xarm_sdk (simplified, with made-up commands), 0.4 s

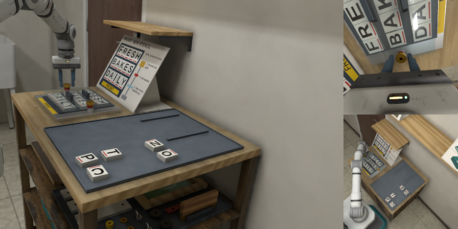R 544 538 58, 0 0 -100, -98 20 0, 38. Base. Camera 72 -747 434, 61 71 -35, 78 -62 9
arm.set_servo_cartesian([544.0, 538.5, 58.1, -179.9, 0.2, -101.7])
arm.set_gripper_position(294)
base.move(0.0, 0.0, 0.0)

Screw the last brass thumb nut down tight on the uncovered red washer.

arm.set_servo_cartesian([544.2, 538.6, 58.4, -179.9, -0.3, -52.9])
